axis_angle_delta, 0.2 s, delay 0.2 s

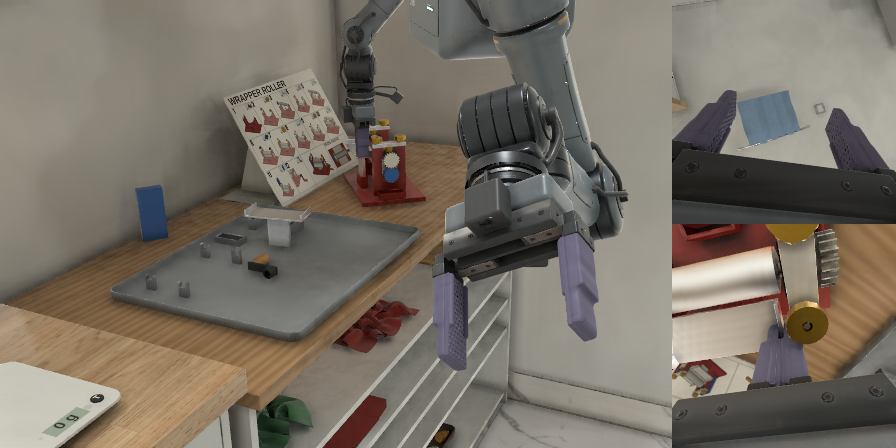R 106 -663 972, 0 -1 -100, -8 100 -1, 3. L 161 703 1208, 19 82 -54, -77 47 44, 94. Base. Camera 331 1212 1499, -8 -93 -35, -99 10 -4

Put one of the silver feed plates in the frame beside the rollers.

right position: 0.0 0.0 -2.0; rotation: -1.00 0.00 -0.05 0.2; gripper: 0.0
left position: 0.0 0.0 0.0
base: 0.0 0.0 0.0
